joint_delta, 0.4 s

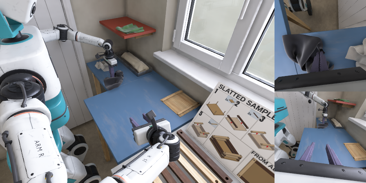R joints 76 88 -100 104 -26 56 -100, 385 -261 927, 15 87 -47, 99 -17 0, 50. L joints 74 50 -92 83 -99 74 -142, 506 317 774, 1 0 -100, -5 100 0, 2. Torso joints 352. Base. Camera 147 -648 1452, 40 66 -63, 85 -52 -1

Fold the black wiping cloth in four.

R500500500500500500500501 L534514515540518549518498 B500500500
